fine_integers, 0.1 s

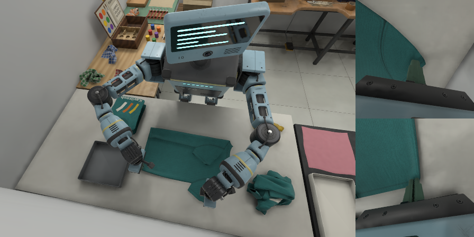R 562 -234 827, 1 0 -100, 100 -1 1, 2. L 645 125 831, 1 -1 -100, 100 1 1, 0. Base. Camera 773 35 1741, -50 -13 -86, -19 98 -3
56191,-23404,82719,22258,22057,136,213,64515,12499,83098,22031,22173,39,0,0,0,0

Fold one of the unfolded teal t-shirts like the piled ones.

55994,-23371,83399,22282,22049,106,0,64280,12479,84090,22042,22174,17,179,-9,-1,0
